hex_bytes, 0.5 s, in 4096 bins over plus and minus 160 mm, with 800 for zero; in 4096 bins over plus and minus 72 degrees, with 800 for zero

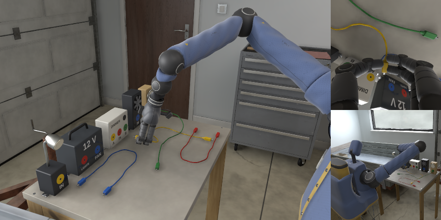R -90 596 1008, -31 95 9, 9 13 -99, 5, tips 0 -16 158, 15 10 159, -15 13 160. Base. Camera 667, 1 42 91, 100 -2 0

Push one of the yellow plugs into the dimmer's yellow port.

5416E4A127D594CA74FFF800800800800800800800800800800800800
